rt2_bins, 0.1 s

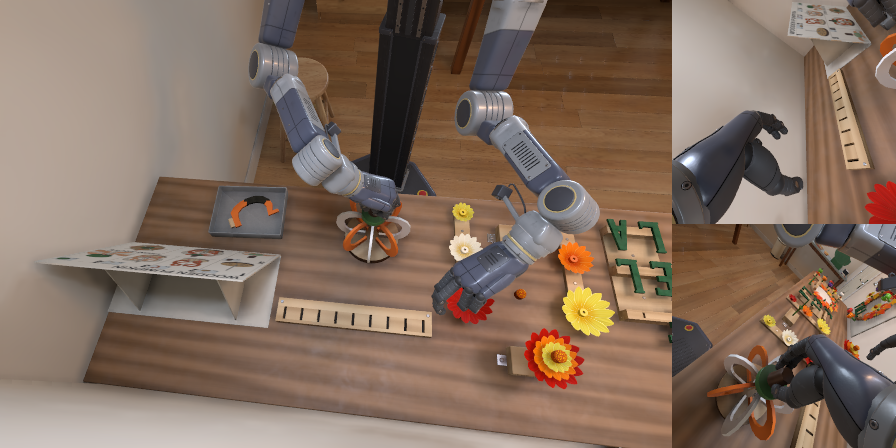R 447 72 183, 0 0 -100, -38 92 0, 21, tips 15 29 125, 24 64 126, 7 65 126, -10 40 66, -22 39 59. L 613 285 242, 40 5 -92, -58 79 -21, 71, tips 15 -4 124, 24 -90 125, 6 -89 125, -10 -40 66, -21 -39 60. Base. Camera 834 150 908, -39 -18 -90, -34 94 -4

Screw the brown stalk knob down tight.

0 128 128 127 128 128 122 245 128 131 127 128 127 127 128 127 127 128 128 127 128 128 127 128 128 128 128 128 128 68 128 128 128 128 128 128 128 128 128 128 128 128 128 128 128 128 128 128
